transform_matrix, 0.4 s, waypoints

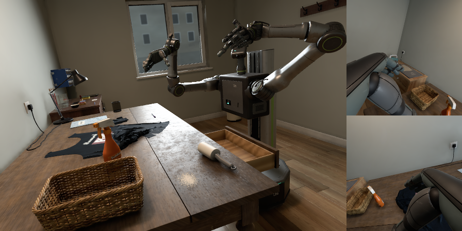R 696 76 1157, 23 73 -64, 96 -27 4, 114, tips 18 -13 147, 25 124 148, 5 125 149, -15 125 145, -33 123 122. L 491 493 1200, 84 -6 -53, -29 -89 -34, 114, tips 18 13 147, 25 -124 148, 5 -124 149, -15 -125 145, -33 -123 122. Camera 986 1306 1172, -27 -93 -26, -94 30 -12
right matrix: 0.139 0.963 0.231 0.696 0.627 -0.266 0.732 0.076 0.766 0.043 -0.641 1.157; gripper: 0.114; thumb: 0.018 -0.013 0.147; index: 0.025 0.124 0.148; middle: 0.005 0.125 0.149; ring: -0.015 0.125 0.145; little: -0.033 0.123 0.122
left matrix: 0.454 -0.286 0.844 0.491 -0.442 -0.895 -0.065 0.493 0.774 -0.343 -0.533 1.200; gripper: 0.114; thumb: 0.018 0.013 0.147; index: 0.025 -0.124 0.148; middle: 0.005 -0.124 0.149; ring: -0.015 -0.125 0.145; little: -0.033 -0.123 0.122

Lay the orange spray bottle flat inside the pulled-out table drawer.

right matrix: 0.137 0.963 0.231 0.696 0.626 -0.265 0.733 0.076 0.767 0.044 -0.640 1.158
left matrix: 0.428 -0.372 0.824 0.553 -0.426 -0.887 -0.179 0.507 0.797 -0.274 -0.538 1.154
